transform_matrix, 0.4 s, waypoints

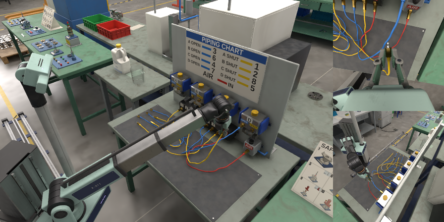R 709 517 259, 8 26 -96, 94 -33 -1, 14. Base. Camera 750 -449 1125, -27 75 -61, 95 31 -4
matrix: 0.317 0.945 0.083 0.709 0.907 -0.327 0.264 0.517 0.277 -0.009 -0.961 0.259; gripper: 0.014
base: 0.000 0.000 0.000

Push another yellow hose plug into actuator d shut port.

matrix: 0.489 0.862 0.133 0.809 0.832 -0.507 0.225 0.544 0.262 0.001 -0.965 0.243; gripper: 0.000
